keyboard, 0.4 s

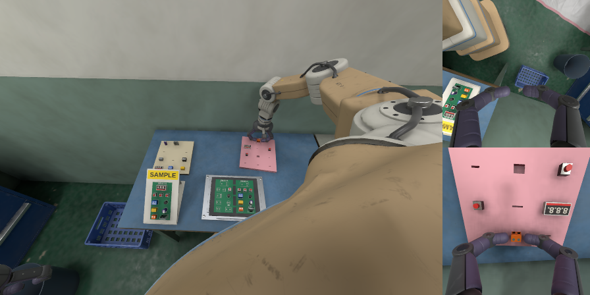R 196 644 530, 0 100 0, -99 0 15, 23, tips 0 -20 130, 0 19 131. L -416 459 -27, 0 100 0, -93 0 -38, 19, tips 0 18 130, 0 -17 130. Base. Head -40 53. Camera 659, 0 80 60, 100 0 0

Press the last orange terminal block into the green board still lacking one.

R> x12 thumb 0 6 0 index 0 -7 1
